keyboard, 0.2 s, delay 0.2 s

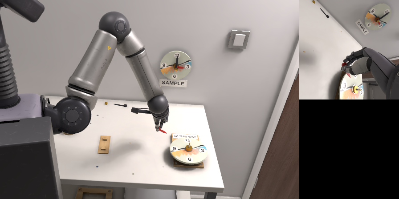R 80 715 915, 1 100 0, 31 0 95, 8, tips 13 28 105, 20 50 106, 6 48 106, -9 35 49. Base. Camera 830, 3 54 84, 100 -6 0

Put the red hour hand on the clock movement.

> d34 r3 s11 q6 x8
